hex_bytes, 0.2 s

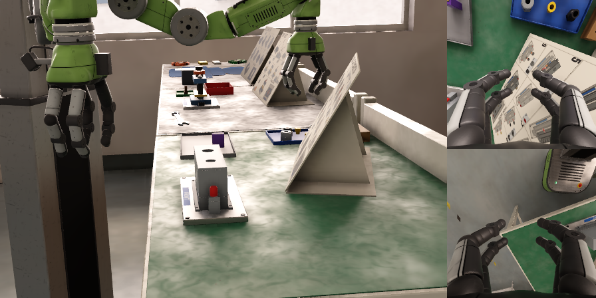R -218 204 875, 0 100 1, 26 -1 96, 52, tips 18 -34 147, 18 34 146, -18 34 147, -18 -33 146. L 207 233 1537, -1 100 -2, 96 1 26, 36, tips 19 26 146, 18 -26 147, -18 -26 146, -18 26 147. Base. Camera 412, -1 24 97, 100 3 0

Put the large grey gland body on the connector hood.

7FB80180180080080096D800800800800800800800800800800800800A518FF8917EF7E4803B6A800800800800800800800800800800800800800800800
